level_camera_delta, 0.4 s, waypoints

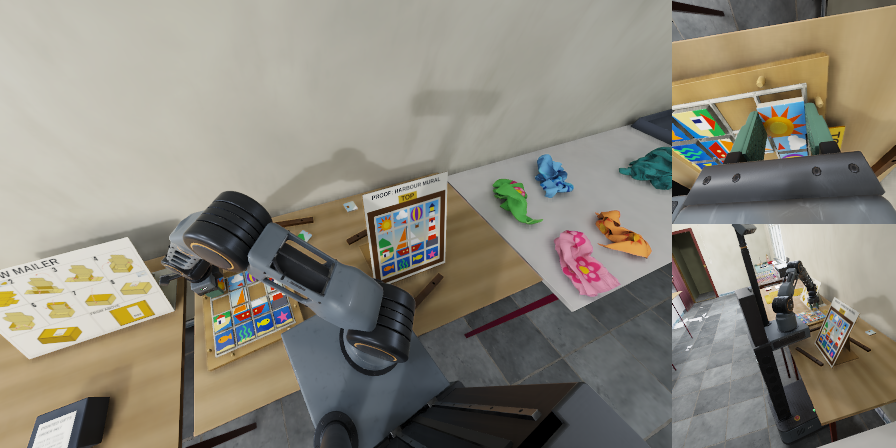R -393 702 281, 0 100 1, -40 -1 92, 48. Base. Camera 753, 0 80 60, 100 0 0

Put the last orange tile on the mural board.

R500516500500500500495 B501500500
